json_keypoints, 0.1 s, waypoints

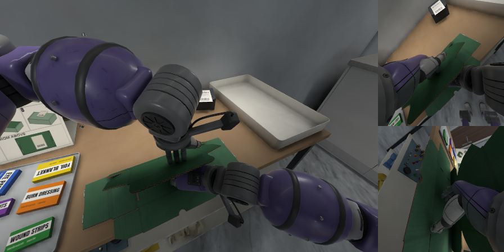R 408 69 18, 54 12 -83, -18 98 3, 83, tips 15 -2 124, 21 96 125, 4 96 125, -12 97 122. L 352 71 155, -31 -13 -94, -87 -36 33, 0, tips 64 -96 79, 23 -80 105, 5 -85 111, -13 -78 105. Base. Head 12 42. Camera 165 17 476, 73 15 -67, 21 -98 0
{"right": {"points": [342.8, 54.4, 117.3, 417.0, 18.9, 15.9, 399.0, 119.9, 19.3], "thumb": [14.9, -1.7, 124.5], "index": [21.0, 95.9, 125.4], "middle": [4.1, 96.0, 125.3], "ring": [-12.4, 96.7, 121.6]}, "left": {"points": [388.7, 86.3, 267.9, 342.9, 67.3, 158.2, 360.3, 74.4, 151.5], "thumb": [64.1, -96.1, 79.3], "index": [23.0, -80.3, 104.5], "middle": [4.8, -84.9, 111.3], "ring": [-13.3, -78.1, 105.5]}, "base": [0.0, 0.0, 0.000], "head": [0.209, 0.733]}

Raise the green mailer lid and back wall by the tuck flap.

{"right": {"points": [343.4, 54.8, 108.7, 416.6, 16.9, 7.8, 398.6, 117.0, 8.4], "thumb": [16.9, -2.6, 124.5], "index": [27.7, 93.2, 126.5], "middle": [4.1, 96.3, 125.3], "ring": [-12.5, 96.5, 121.6]}, "left": {"points": [439.3, 126.4, 335.3, 406.3, 108.0, 221.0, 423.4, 117.3, 216.3], "thumb": [64.1, -96.2, 79.9], "index": [23.0, -80.8, 105.2], "middle": [4.7, -84.3, 110.8], "ring": [-13.2, -78.1, 105.5]}, "base": [-0.4, -0.2, 0.000], "head": [0.210, 0.731]}
